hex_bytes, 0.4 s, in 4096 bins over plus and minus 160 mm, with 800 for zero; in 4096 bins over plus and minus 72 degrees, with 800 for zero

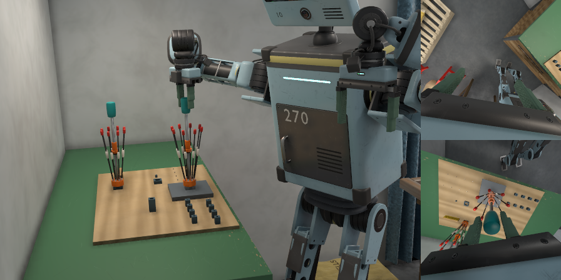R -92 301 1644, 0 100 0, 64 0 -77, 41. L 327 247 1061, 0 100 0, -65 0 76, 110. Base. Camera 625, -1 25 97, 100 4 0

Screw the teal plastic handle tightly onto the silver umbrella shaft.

7F57F37FF7FD7FE2B19FF800800800800800800000800800800
